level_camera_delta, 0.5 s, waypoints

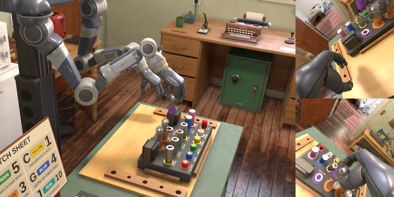R 143 679 1318, 0 100 0, 97 0 -26, 25, tips 15 26 124, 24 66 126, 6 66 125, -10 43 56, -22 41 51. L 59 795 1542, 0 100 0, -93 0 37, 47, tips 15 -15 124, 23 -78 125, 6 -78 125, -10 -40 66, -21 -39 59. Base. Camera 1754, 3 46 89, 100 -6 0

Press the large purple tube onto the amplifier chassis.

R499574534500500500485t501515496i499491498m501495498r500499500l501499501 L500500500500501500499t500500500i501500500m500500500r500500500l500500500 B499500500
